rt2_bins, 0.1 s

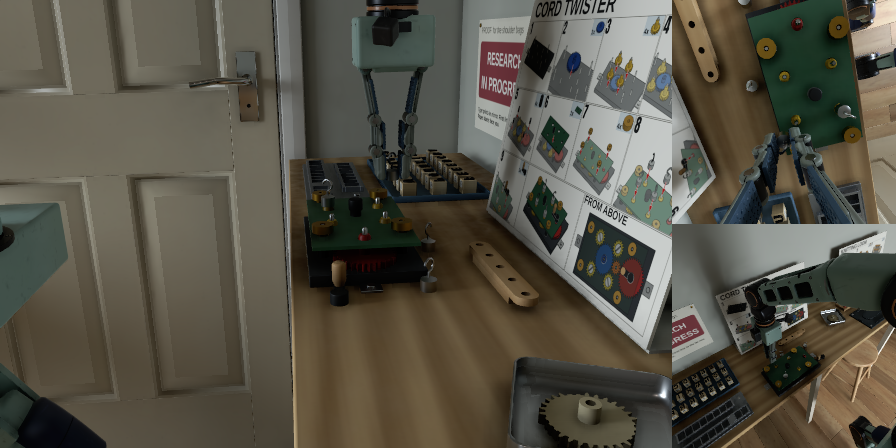R 532 160 98, 0 2 -100, -100 0 0, 17. Base. Camera 401 -610 261, 7 95 -30, 100 -8 -2

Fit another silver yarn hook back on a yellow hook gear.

0 124 127 124 128 128 128 255 128 128 128
